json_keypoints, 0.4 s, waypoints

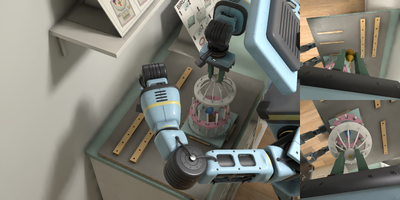R 406 14 1066, 0 -1 -100, 99 -11 0, 29. L 514 247 1043, 0 0 -100, 95 -31 0, 24. Base. Camera 41 997 2196, 35 -53 -77, -87 -49 -6
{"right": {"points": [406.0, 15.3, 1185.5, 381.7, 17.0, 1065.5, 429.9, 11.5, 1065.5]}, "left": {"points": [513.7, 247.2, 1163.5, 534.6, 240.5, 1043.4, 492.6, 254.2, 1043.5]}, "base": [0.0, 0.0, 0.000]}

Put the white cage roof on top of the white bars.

{"right": {"points": [405.4, 45.5, 1176.2, 395.6, 46.1, 1056.2, 415.6, 43.8, 1056.2]}, "left": {"points": [513.6, 247.1, 1164.1, 523.1, 244.1, 1044.1, 504.0, 250.3, 1044.1]}}
